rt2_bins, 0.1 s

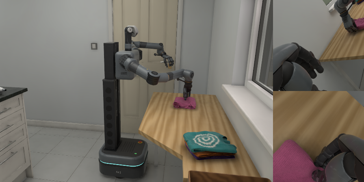R 584 -112 27, 1 -44 -90, 0 90 -44, 0, tips 17 43 121, 24 58 125, 6 59 125, -13 52 121. L 392 453 227, 25 -23 -94, -69 64 -34, 35, tips 16 -21 124, 26 -73 125, 6 -73 125, -15 -73 121. Base. Camera 553 -2085 614, -19 95 -26, 98 20 0

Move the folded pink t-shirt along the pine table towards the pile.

0 128 128 133 129 128 129 255 128 128 128 128 128 128 128 128 128 128 128 128 128 128 128 128 128 128 161 128 128 128 128 128 128 128 128 128 128 128 128 128 128 128
